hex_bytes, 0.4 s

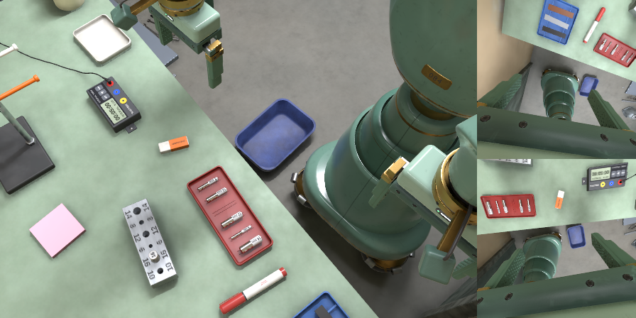R -78 574 465, 0 100 -1, -69 1 72, 110. L 214 512 156, 0 100 -1, -69 0 72, 110. Camera 837, 0 90 44, 100 0 0

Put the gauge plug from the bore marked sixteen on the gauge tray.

8017FF8008008008000007F183484A80C8077FF000
